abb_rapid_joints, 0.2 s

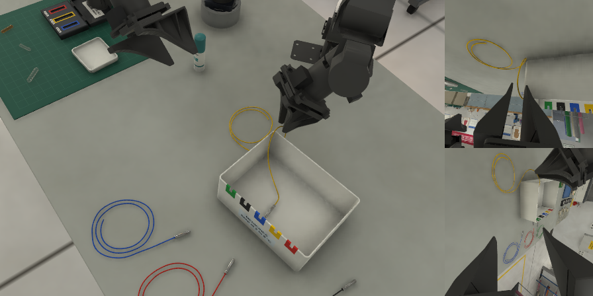R joints 38 -9 121 19 77 65, 321 1 963, 43 63 -64, 17 65 74, 75. L joints 3 -9 127 38 58 -51, 352 221 876, 31 -55 -77, 87 49 0, 20. Camera 839 180 1498, -54 -8 -84, -26 96 7
T_ROB_R: MoveAbsJ [37.7,-8.5,120.6,19.4,76.5,65.1], vmax, fine, tool0;
T_ROB_R: g_MoveTo 75.0;
T_ROB_L: MoveAbsJ [3.2,-8.6,126.7,37.8,57.7,-50.6], vmax, fine, tool0;
T_ROB_L: g_MoveTo 19.7;

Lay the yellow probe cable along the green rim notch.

T_ROB_L: MoveAbsJ [3.4,-8.4,126.7,37.6,57.7,-50.5], vmax, fine, tool0;
